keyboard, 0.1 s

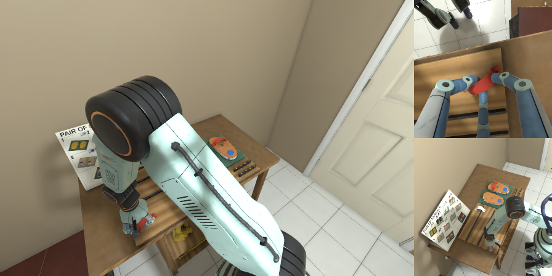R -259 693 290, 0 100 0, -99 0 14, 31, tips 0 -21 147, 23 13 147, -20 13 147. Base. Camera 737, 0 65 76, 100 0 0

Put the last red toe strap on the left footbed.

> r2 x3 thumb 0 -2 0
